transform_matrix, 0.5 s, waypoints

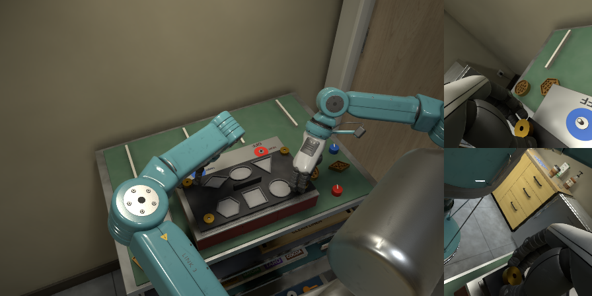R 468 -76 937, 0 1 -100, -48 88 0, 25, tips 15 27 125, 24 67 125, 7 66 126. L 590 202 938, 0 0 -100, -34 -94 0, 25, tips 15 -27 125, 24 -67 125, 6 -66 126. Base. Camera 14 309 1683, 64 -23 -73, -37 -93 -3
right matrix: -0.878 -0.479 0.001 0.468 -0.479 0.878 0.005 -0.076 -0.003 0.004 -1.000 0.937; gripper: 0.025; thumb: 0.015 0.027 0.125; index: 0.024 0.067 0.125; middle: 0.007 0.066 0.126
left matrix: 0.941 -0.339 0.000 0.590 -0.339 -0.941 -0.002 0.202 0.000 0.002 -1.000 0.938; gripper: 0.025; thumb: 0.015 -0.027 0.125; index: 0.024 -0.067 0.125; middle: 0.006 -0.066 0.126
base: 0.000 0.000 0.000

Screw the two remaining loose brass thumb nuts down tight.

right matrix: -0.995 -0.097 0.005 0.468 -0.097 0.995 -0.003 -0.076 -0.005 -0.004 -1.000 0.936; gripper: 0.003; thumb: 0.017 0.047 0.119; index: 0.023 0.056 0.123; middle: 0.006 0.056 0.122
left matrix: 0.730 -0.684 0.002 0.590 -0.684 -0.730 -0.001 0.203 0.002 -0.001 -1.000 0.937; gripper: 0.004; thumb: 0.016 -0.046 0.119; index: 0.023 -0.059 0.123; middle: 0.006 -0.056 0.122
